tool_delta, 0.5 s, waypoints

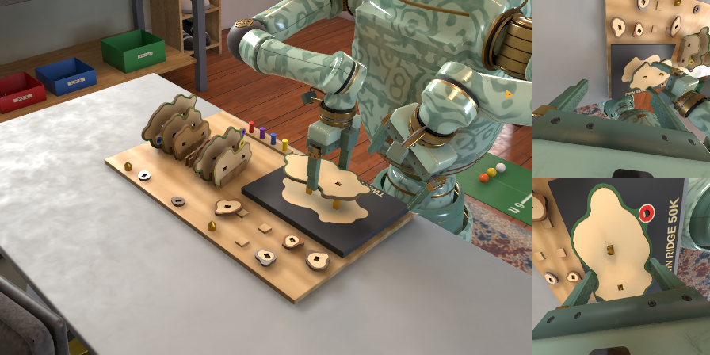R 144 661 994, -3 100 -3, 67 4 74, 93. L 231 551 832, -21 90 38, -49 -43 76, 110. Base. Camera 755, 2 56 83, 100 -3 0

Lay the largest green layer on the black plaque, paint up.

R500501503500500499490 L500500500 B500500500
